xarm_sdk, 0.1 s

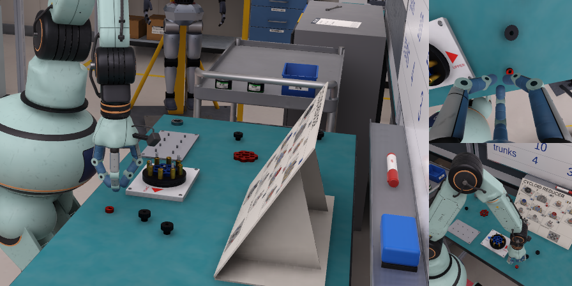R 213 -305 57, 0 1 -100, -70 -71 -1, 12, tips 0 -15 145, 12 6 144, -12 7 144. Base. Camera 662 -1606 656, -17 92 -34, 98 20 5
arm.set_servo_cartesian([212.9, -305.3, 57.1, -179.5, 0.1, -44.7])
arm.set_gripper_position(74)
arm.move_thumb(0.0, -15.4, 144.8)
arm.move_index(11.5, 6.4, 144.2)
arm.move_middle(-12.0, 7.0, 144.0)
base.move(0.0, 0.0, 0.0)

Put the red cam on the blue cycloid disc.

arm.set_servo_cartesian([205.7, -324.3, 41.2, -180.0, -0.4, -47.1])
arm.set_gripper_position(107)
arm.move_thumb(0.0, -17.8, 147.1)
arm.move_index(15.0, 9.2, 146.8)
arm.move_middle(-15.5, 8.9, 146.6)
base.move(-0.2, -0.2, 0.0)
